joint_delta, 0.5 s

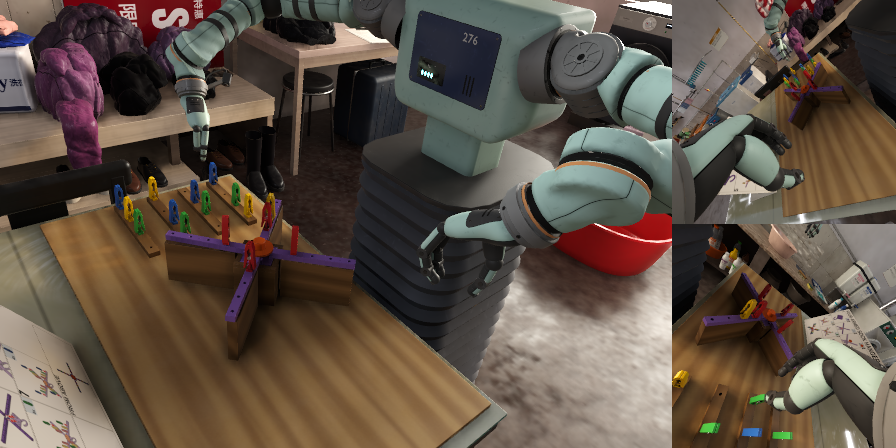R joints 35 82 -49 101 128 -56 -40, 412 -332 210, -1 0 -100, 40 92 -1, 14, tips 13 21 104, 13 58 105, 6 37 62. L joints 38 87 -33 103 142 -79 -28, 417 336 341, 0 -1 -100, -34 94 -1, 31, tips 12 -18 104, 18 -61 105, 4 -62 105. Torso joints 358. Base. Camera 831 577 703, -56 -62 -55, -78 62 9

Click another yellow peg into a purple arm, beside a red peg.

R459531460441322719730501t500500500i500500500m500499500 L501499499500499500500500t500500500i500501500m500500500 B500500500
